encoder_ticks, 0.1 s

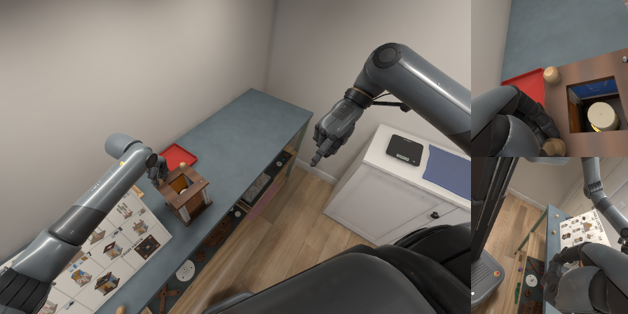R joints -15 80 27 116 122 -99 -74, 369 -393 406, -2 -3 -100, -17 98 -3, 0, tips 35 77 94, 30 110 121, 6 40 65, -13 37 60. L joints 38 30 -43 88 42 -77 14, 594 101 201, -26 18 -95, -80 51 31, 18, tips 17 -30 123, 25 -64 125, 6 -65 125, -13 -41 62. Torso joints 897. Base. Camera 123 -27 798, 61 -23 -76, -35 -94 0
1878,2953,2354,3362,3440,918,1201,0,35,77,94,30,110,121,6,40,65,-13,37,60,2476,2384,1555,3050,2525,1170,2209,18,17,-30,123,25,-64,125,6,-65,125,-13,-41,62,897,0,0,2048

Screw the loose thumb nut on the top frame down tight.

1879,2954,2353,3363,3441,918,1202,0,35,77,94,29,110,121,6,40,65,-13,37,60,2521,2407,1535,3014,2690,1191,1859,3,17,-39,121,25,-59,124,6,-59,123,-13,-41,59,897,0,0,2048
